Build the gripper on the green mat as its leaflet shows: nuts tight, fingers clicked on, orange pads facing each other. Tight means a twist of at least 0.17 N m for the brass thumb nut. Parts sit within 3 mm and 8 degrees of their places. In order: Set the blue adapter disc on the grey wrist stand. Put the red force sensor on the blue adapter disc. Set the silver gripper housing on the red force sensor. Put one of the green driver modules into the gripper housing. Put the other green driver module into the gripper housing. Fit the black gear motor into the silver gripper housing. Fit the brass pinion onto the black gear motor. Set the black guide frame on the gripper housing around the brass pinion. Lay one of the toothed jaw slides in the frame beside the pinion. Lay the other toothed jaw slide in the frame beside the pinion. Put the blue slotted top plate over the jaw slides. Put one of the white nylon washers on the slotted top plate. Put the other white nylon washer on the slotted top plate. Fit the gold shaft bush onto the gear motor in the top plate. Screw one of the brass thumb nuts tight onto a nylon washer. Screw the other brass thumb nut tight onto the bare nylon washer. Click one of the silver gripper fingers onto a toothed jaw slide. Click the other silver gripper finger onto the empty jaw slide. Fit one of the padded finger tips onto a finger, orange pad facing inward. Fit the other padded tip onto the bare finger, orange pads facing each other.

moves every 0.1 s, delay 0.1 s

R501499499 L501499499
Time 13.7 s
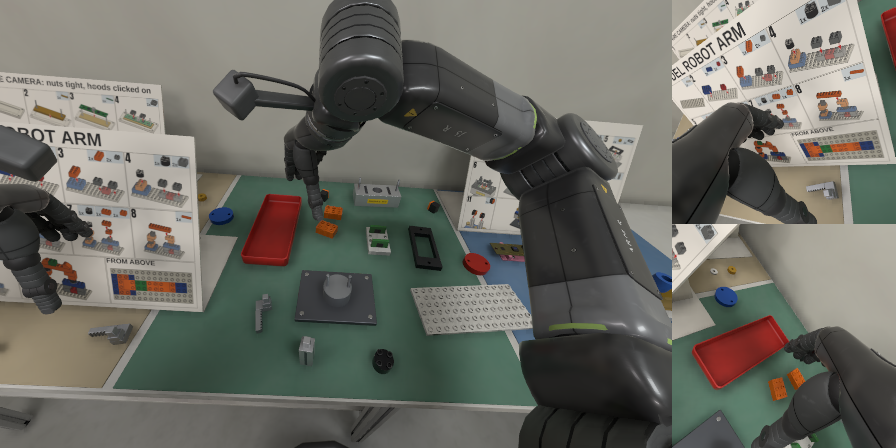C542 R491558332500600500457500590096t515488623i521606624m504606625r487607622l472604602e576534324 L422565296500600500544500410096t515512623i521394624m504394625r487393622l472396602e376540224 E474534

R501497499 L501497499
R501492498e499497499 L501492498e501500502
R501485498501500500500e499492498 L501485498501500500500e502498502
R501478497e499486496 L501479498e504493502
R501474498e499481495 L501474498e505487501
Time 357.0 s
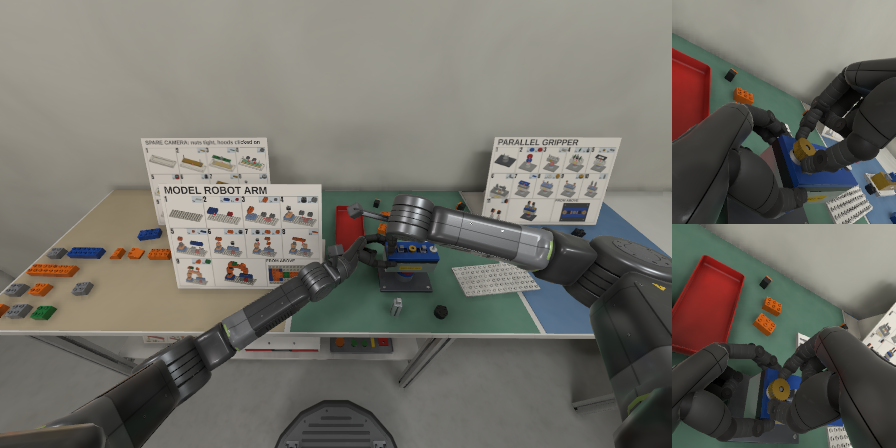C545 R536621350500600500531500595014t514527625i515566625m507545562r490543556l478542551e603577298 L536630350598521500500500400051t515487625i524421625m506421626r490457556l478458551e428622277 E500545

Rt501496500i500503500r500498506l501498505
Rt501499500m500500506r500499504l501499504
R499499499500497499500t500501500m500500506r500498506l501498504
R499499499500481499500t500501500m500500502r500499505l500499504
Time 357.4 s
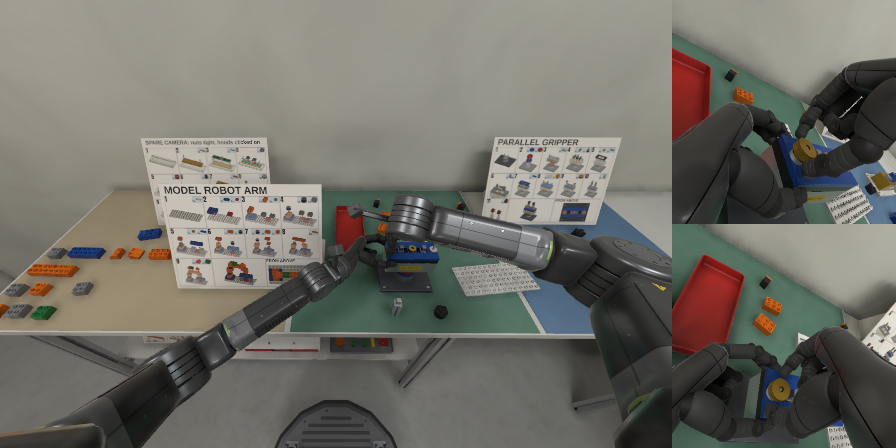C545 R536621350500600500531500595020t515522624i515570625m507544569r490541561l479540555e603576298 L536630350598521500500500400051t515487625i524421625m506421626r490457556l478458551e428622277 E500545

R499499498500464500500m500500502l500500504
R500499498500456500500m500500502
R500499498500456500500r500500501
R499498499500458501500e520487484
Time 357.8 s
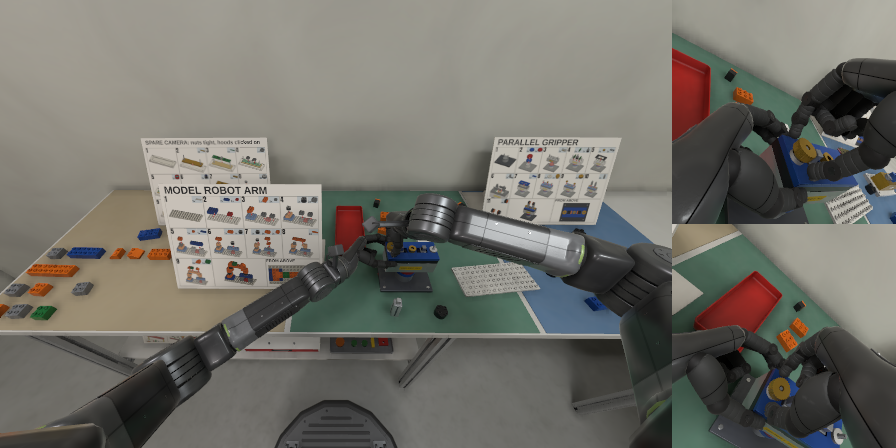C545 R536621350501600500486500599019t515523624i515570625m507544573r490540565l478539559e610574293 L536630350598521500500500400051t515487625i524421625m506421626r490457556l478458551e428622277 E500545

R499498500500461501500m499500501
R499497500501474501500
R499498499501488501500
hold
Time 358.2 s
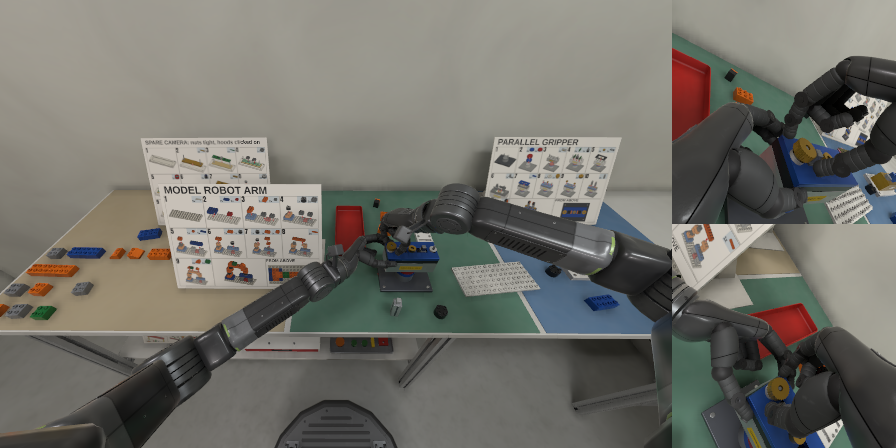C545 R536621350500600500445500584019t515523624i515570625m506544574r490540566l478539560e616570288 L536630350598521500500500400051t515487625i524421625m506421626r490457556l478458551e428622277 E500545

hold
hold
R500499499
Rt500502500i500498500
Rt500504500i500496500
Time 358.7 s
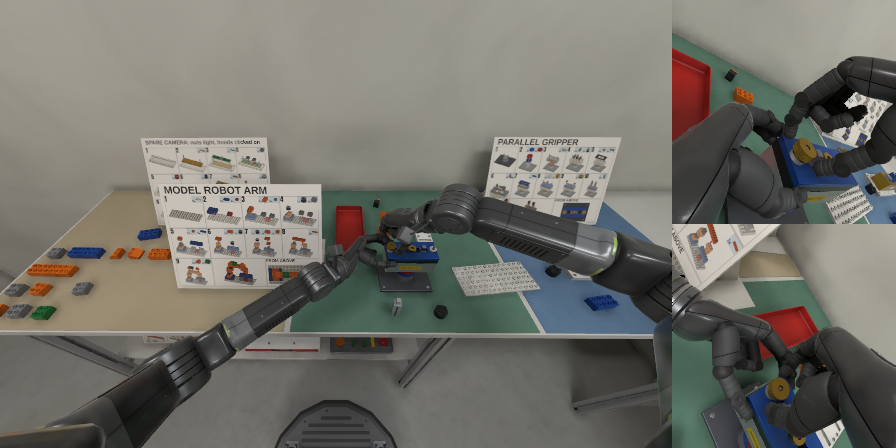C545 R536621350500600500444500583019t515523624i515570625m506544574r490540566l478539560e616570288 L536630350598521500500500400051t515487625i524421625m506421626r490457556l478458551e428622277 E500545

hold
R499499499499500499500t500504500i500496500
Rt500503500i500496500
Rt500503500i500496500
